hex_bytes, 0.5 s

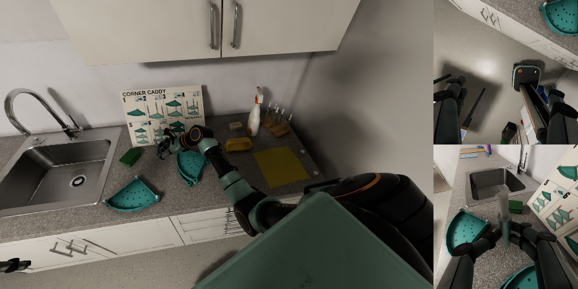R -247 579 483, -81 56 15, 17 -2 99, 9, tips 0 -14 145, 12 13 147, -12 12 146. L -470 434 13, 0 100 0, 85 0 53, 126, tips 0 75 145, 12 -74 147, -12 -74 147. Base. Head -32 48. Camera 739, 0 74 67, 100 0 0

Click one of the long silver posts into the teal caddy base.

9FE506C46ADA7DE630FFF8008008008008008008008008008017FC801800800800000800800800800800800800800800800800800800800
